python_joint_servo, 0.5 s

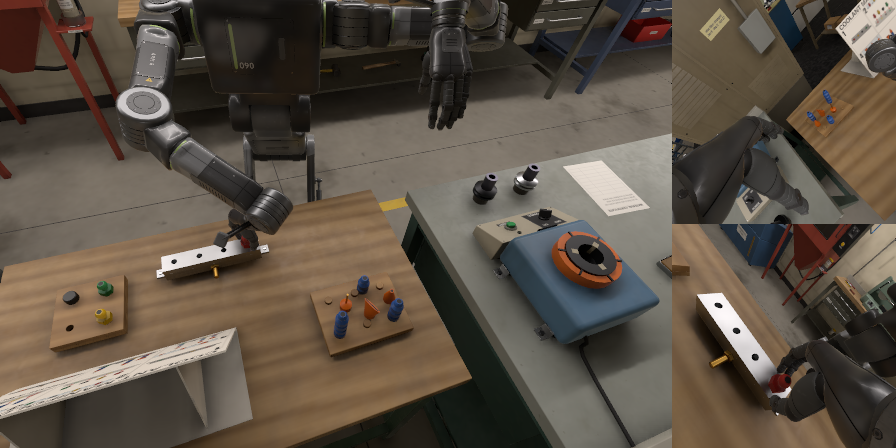R joints 82 1 -105 60 -76 107 22, 425 -42 900, -1 1 -100, -79 -61 0, 34, tips 15 22 125, 24 71 125, 7 71 125, -10 40 66, -21 39 59. L joints 107 85 -66 127 91 -94 41, 336 352 1223, 0 0 -100, -100 0 0, 96, tips 15 12 123, 21 -106 124, 4 -106 125, -13 -107 122, -28 -104 102. Torso joints 356. Base. Camera 967 97 1640, -62 9 -78, 7 100 6
right.servo_j([1.432, 0.019, -1.828, 1.039, -1.320, 1.871, 0.381])
right.gripper.move(0.034)
right.move_thumb(0.015, 0.022, 0.125)
right.move_index(0.024, 0.071, 0.125)
right.move_middle(0.007, 0.071, 0.125)
right.move_ring(-0.010, 0.040, 0.066)
right.move_little(-0.021, 0.039, 0.059)
left.servo_j([1.864, 1.491, -1.144, 2.220, 1.589, -1.643, 0.721])
left.gripper.move(0.096)
left.move_thumb(0.015, 0.012, 0.123)
left.move_index(0.021, -0.106, 0.124)
left.move_middle(0.004, -0.106, 0.125)
left.move_ring(-0.013, -0.107, 0.122)
left.move_little(-0.028, -0.104, 0.102)
torso.move(0.356)
base.move(0.000, 0.000, 0.000)

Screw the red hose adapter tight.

right.servo_j([1.561, 0.034, -2.004, 1.486, -1.725, 1.755, -0.266])
left.servo_j([1.864, 1.490, -1.143, 2.220, 1.589, -1.644, 0.722])
